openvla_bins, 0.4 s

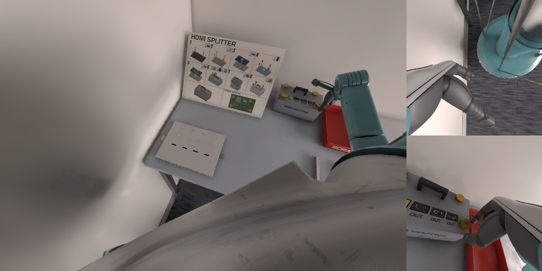R 522 -126 708, 0 53 85, 76 -55 34, 17, tips 15 24 124, 15 68 125, 7 44 75. L -208 643 581, 31 92 25, 28 16 -95, 96, tips 15 12 123, 21 -106 124, 4 -106 125. Base. Head -26 57. Camera 1480, 0 -54 -84

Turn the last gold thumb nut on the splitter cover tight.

122 116 135 128 128 128 44 128 128 128 128 128 128 128 128 128 128 128 128 128 128 128 255 128 128 128 128 128 128 128 128 128 128 128 128 128 128
